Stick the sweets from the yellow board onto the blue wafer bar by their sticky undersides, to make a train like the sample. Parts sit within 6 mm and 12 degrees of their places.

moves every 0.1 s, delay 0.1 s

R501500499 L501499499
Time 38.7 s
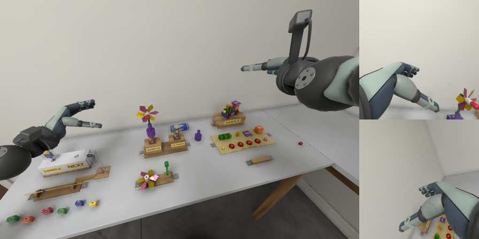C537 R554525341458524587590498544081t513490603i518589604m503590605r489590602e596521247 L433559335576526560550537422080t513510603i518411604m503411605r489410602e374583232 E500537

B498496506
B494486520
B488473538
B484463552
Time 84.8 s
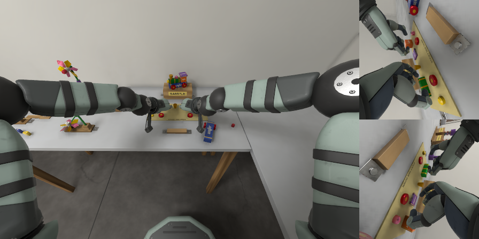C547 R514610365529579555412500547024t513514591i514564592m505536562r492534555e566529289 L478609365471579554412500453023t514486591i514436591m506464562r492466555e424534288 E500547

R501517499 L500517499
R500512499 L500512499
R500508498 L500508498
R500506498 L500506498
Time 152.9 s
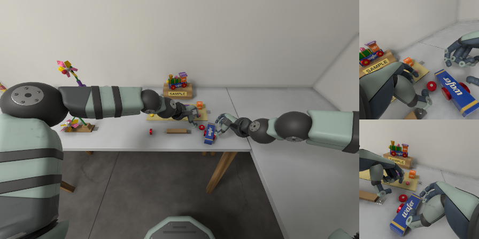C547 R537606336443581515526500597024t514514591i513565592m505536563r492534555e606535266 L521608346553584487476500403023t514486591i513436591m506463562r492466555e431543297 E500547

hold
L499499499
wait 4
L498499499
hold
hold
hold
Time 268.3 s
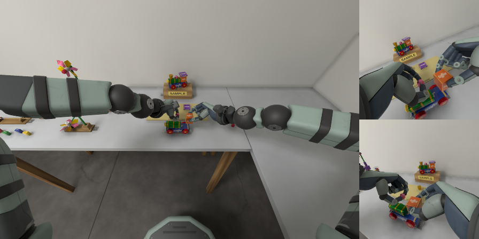C547 R511595340418557498497500600013t513522604i513557605m506538553r492537546e608550277 L498597344554584502503501400005t515474590i515450592m505462553r492464548e421528282 E500547

L489500491m500500501
R499500499 L493500495
L497499497
hold
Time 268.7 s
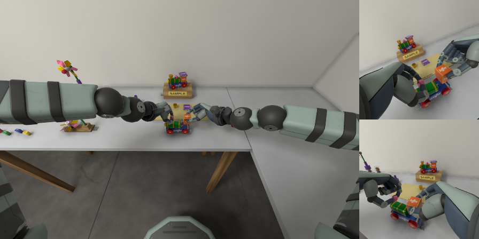C547 R510596340418557498497499600013t513522604i513557605m506538553r492537546e607550278 L494597340554584502503501400005t515474591i515451592m505462554r492464548e415528278 E500547

L500499499
hold
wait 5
R499506499 L506505500500499500500
R497512499 L512511500
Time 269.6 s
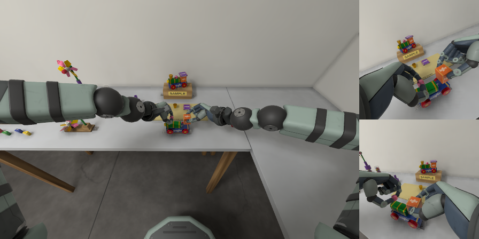C547 R510596340418557498497499600013t513522604i513557605m506538553r492537546e607550278 L494597340554584502503501400005t515474591i515451592m505462554r492464548e415528278 E500547

R496512500 L512512500
R497508500 L508509500
R498506499 L503506499
R499505498 L501505499
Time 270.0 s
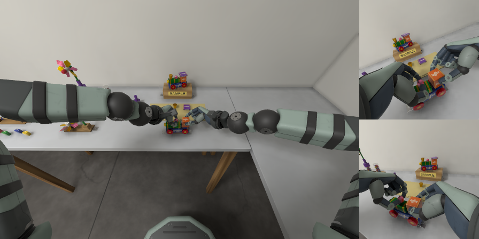C547 R509601340418557498497500600013t513522604i513557605m506538553r492537546e606551280 L498602341554584502504500400005t515474591i515451592m505462554r492464548e420529282 E500547

R500504499 L500505499
R500504499t503515496i502483495 L500505499
hold
hold
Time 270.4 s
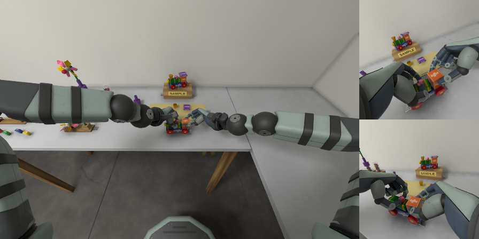C547 R509603340418557498497499600013t513522604i513557605m506538553r492537546e606553281 L499603341554584503504501400005t515474590i515450592m505462554r492464548e420530283 E500547

R499501499 Lt500494498i501506497
R499502499 Lt500493497i501507496m500500499
Lt500492497i501508496
Li502509495r500499499
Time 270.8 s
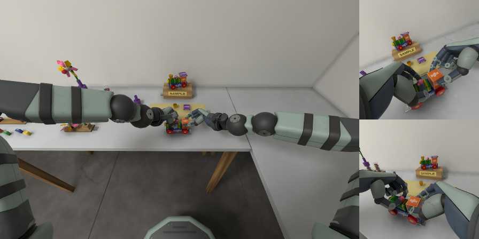C547 R509603340418557498497499600013t514522604i513557605m506538553r492537546e606553281 L499603341554584503504501400005t515474590i515451592m505462553r492464548e420530284 E500547

Lt501491496
Rt500516496
Ri502484495
Rt500511498i501491498
Rt499497502i499505502m500499503r500499502
Rt499481501i499523501m500500505r500499504
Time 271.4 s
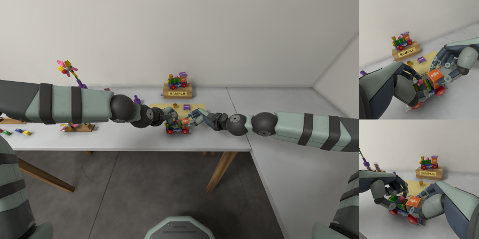C547 R509603340418557498497499600013t514521605i513557605m506538553r492537546e606553281 L499604341554584503504501400005t515474590i516451592m505462553r492463547e420530284 E500547

Rt499474500i499529499m500500505r500499504
Rt500476498i501522497m500500505r500498506
Rt500483497i501512497m500500504r500498506
Rm500499504r500499504
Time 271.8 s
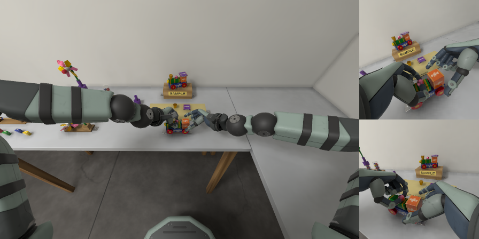C547 R509603340418557498497500600050t513498606i512584605m506537559r492535551e606553281 L499604341554584503504501400005t515474590i516451592m505462553r492463547e420530283 E500547

hold
hold
Rt500501500i500495501 Lt500493497i501508496
Rt500504501i500491499 Lt500497499i500503498
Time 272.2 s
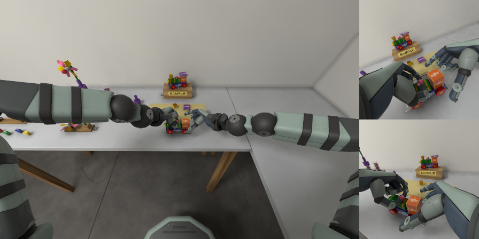C547 R509603340418557498497500600060t513490603i513588604m506536562r492534555e606553281 L499604341554584503504501400005t515474590i516451592m505462553r492463547e420530283 E500547

Rt500507501i500489494 Lt500501500i500499500
Rt500509498i500489490
Rt500510493i500491489 Lt500501500i500499500
Rt500511488i500496494 Lt500501500i500499500
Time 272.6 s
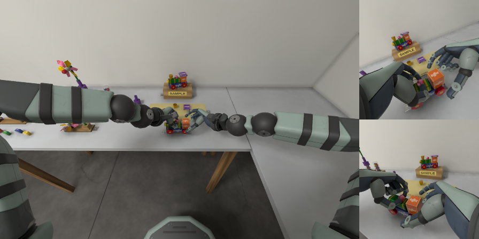C547 R509603340418557498497499600046t513497604i513574599m506536563r492534555e606553281 L499604341554584503504501400006t516475590i516449592m505462553r492463547e420530283 E500547

Rt500509491i500500499 Lt500503500i500498500
Rt499503501i500496498m500500499r500500499 Lt499507501i499492500m500500502r500501502
Rt499499499i500499498m499500500r500500501 Lt498510502i498490500m500500505r500502505
Rt500501497i500501500r500500501 Lt497508501i498493500m500501506r500502505
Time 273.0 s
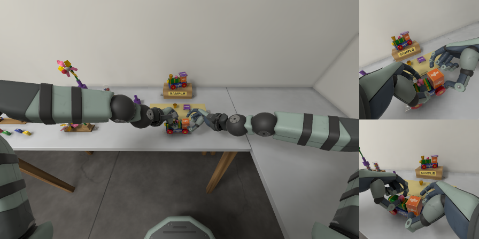C547 R509603340418557498497499600032t513508595i513570593m506536562r492534555e606553281 L499604341554584502504500400011t516478590i516446592m505462553r492464547e420530283 E500547

R500499499t500505496i500498499m500500499r500500499 Lt499501500i499498500m500501506r500501505
R502494499t500500499i500500499m500501500r500500499 L498493499t500496499r500501504
R505488499t500500499i500501500 L496485499m500500503
R509481501500500499500t500499498i500501500m500500501r500500501 L493476501500499499500r500500502
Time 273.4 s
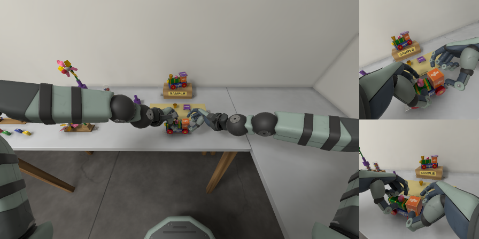C547 R509602340418557498497500600029t513510593i513568591m505536562r492534555e606553280 L498603341554584502504500400018t514483591i514440592m505464560r492466553e420529283 E500547

R513478505500500498500 L490471505500500498500
R511486517500501493500 L489479520500501495500
R506500530500501487500 L489495538500501491500
R501510541500501484500 L488509550500501489500
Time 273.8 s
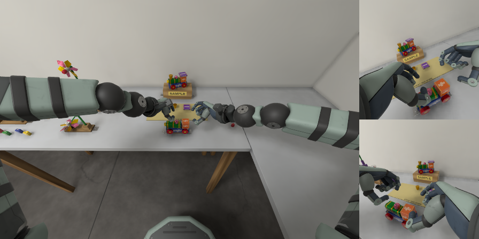C547 R514595344421561498497499600031t513509591i513569591m505537563r492534556e606548278 L495593345557582502503500400016t514481590i514440592m505463562r492466555e416528280 E500547

R500512545500501482500 L488515553500501488500
R501512543501501482500 L489517549501501489500
R501511542501501482500 L491517544501501489500
R501511537501501484500e460500523 L493516534501501491500
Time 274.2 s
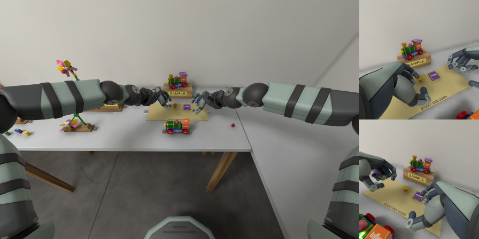C547 R515601362438579499498500600031t513509591i513569591m505537563r492534556e592542287 L491598366569572501502500400016t514481590i514440592m505463562r492466555e414541288 E500547

R501509531501501486500 L495514525501501494500
R501507522500501490500 L498509515
R501503515500501493500 L500505507500500498500
R501502509501501496500 L500502502
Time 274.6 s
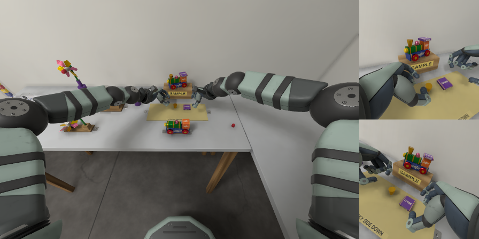C547 R516606375455589499499500600031t513509591i513569591m505537563r492534556e577542294 L489604378576565500500500400016t514481590i514440592m505463562r492466555e417551294 E500547

R501501505501500498500
R500500502500500499500
R500499500
L500499499
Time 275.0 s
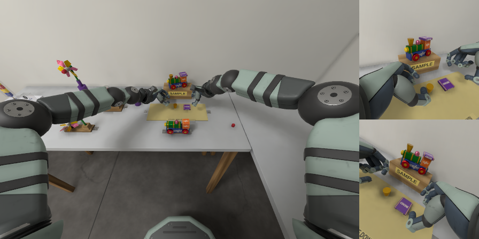C547 R516606379459591500499500600031t513509591i513569591m505537563r492534556e573542296 L489605379577564500500500400016t514481590i514440592m505463562r492466555e417552295 E500547

hold
hold
R495509499 L509506500
R489519499 L516513500
R488523499 L517515500
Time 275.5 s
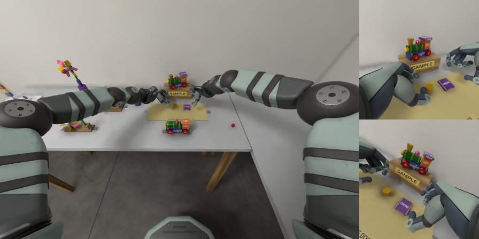C547 R516608379459591500500500600031t513509591i513569591m505537563r492534556e572543297 L490606379577564500500500400016t514481590i514440592m505463562r492466555e418553296 E500547

R489520499 L514512500
R493514499 L509509499
R496509499 L505506499
R499506499 L502505499
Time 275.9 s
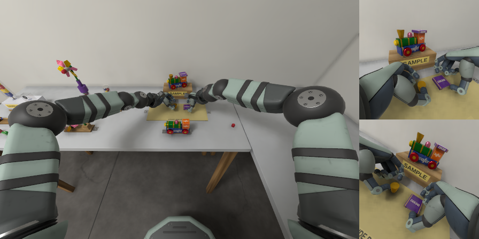C547 R511616379459591500500500600031t513509591i513569591m505537563r492534556e569547299 L496612379576564500500500400016t514481590i514440592m505463562r492466555e422556298 E500547

R500505499 L501505499
R500503499 L500503499
hold
hold
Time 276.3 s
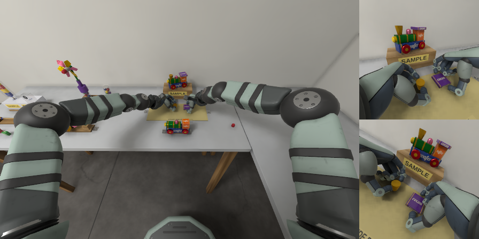C547 R511618379459591500500500600031t513509591i513569591m505537563r492534556e569548300 L496614379577564500500500400016t514481590i514440592m505463562r492466555e422557299 E500547

Rt500503500i500497500 Lt500498500i500503500
Rt500505500i500495501 Lt501497500i501505500
Ri500495500 Lt501497500i501505500
Rt500505500i500495500 Lt501497500i501505500
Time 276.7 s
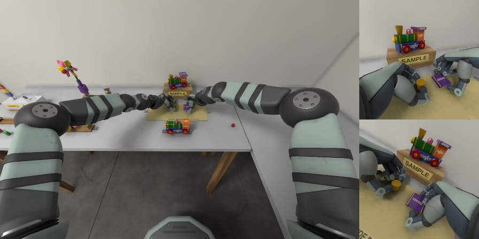C547 R511619379459591500500500600027t513512591i513565592m505537563r492534556e569548300 L496614380577564500500500400012t514479590i514444592m505463562r492466555e422557299 E500547

Rt500504500i500495500 Lt500497500i500505500
Ri500499500 Li500505500
Rt499499500i500499500 Lt499501500i500502499
Rt500502499i501495498m500500498r500500499 Lt500497498i501504497m500500498r500500498
Rt500506498i501491497m500500497r500500497 Lt501493497i502507496m500500497
